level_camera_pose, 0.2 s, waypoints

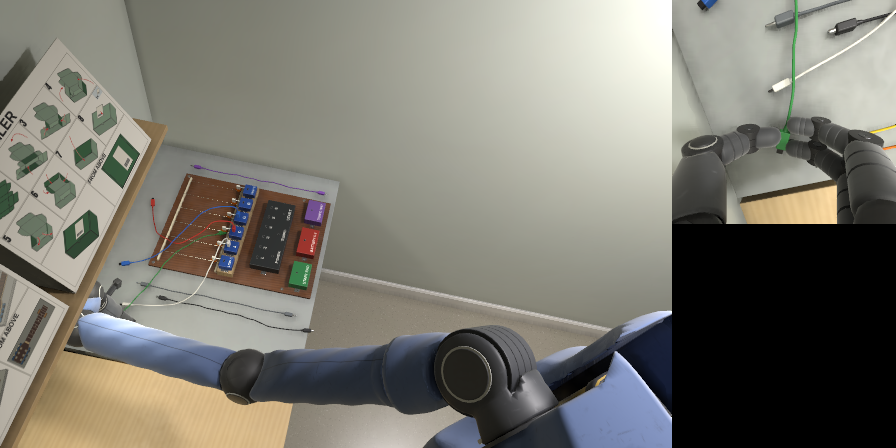R -470 1530 622, 0 99 16, 87 8 -49, 6, tips 0 -15 158, 15 13 160, -15 13 160. Base. Camera 1557, 10 83 55, 99 -12 0
R383883405500599516587508451006t500500500i500500500m500500500 B500500500

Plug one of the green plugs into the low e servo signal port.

R382882404500599516587508451000t500504498i500497499m500496499
